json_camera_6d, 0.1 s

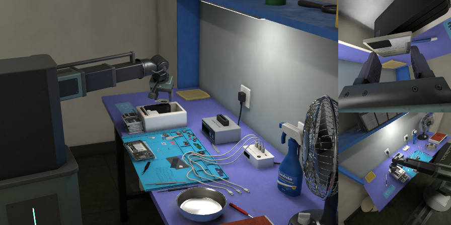R -25 -74 1993, 10 69 71, -97 -10 22, 57. Camera 762, -1 -93 -36
{"arm": {"position": [-0.025, -0.074, 1.993], "rotation": [-0.224, 0.715, -0.663, -0.970, -0.096, 0.224], "gripper": 0.057}}

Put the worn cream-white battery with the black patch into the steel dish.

{"arm": {"position": [-0.004, -0.051, 1.936], "rotation": [-0.328, 0.693, -0.642, -0.933, -0.129, 0.337], "gripper": 0.054}}
